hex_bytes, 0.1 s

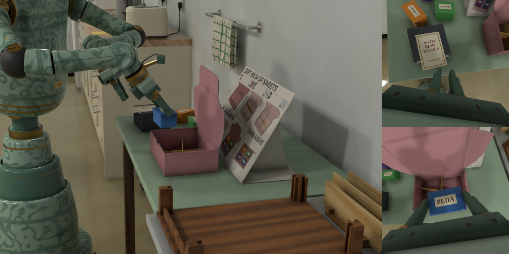R -76 440 1587, 56 80 22, 36 0 -93, 83. L -240 499 1948, 49 87 -5, -7 -2 -100, 18. Base. Camera 1412, 0 30 95, 100 -1 0

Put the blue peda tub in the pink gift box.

7F88208417E67FE822557800800800800800800D59800800800
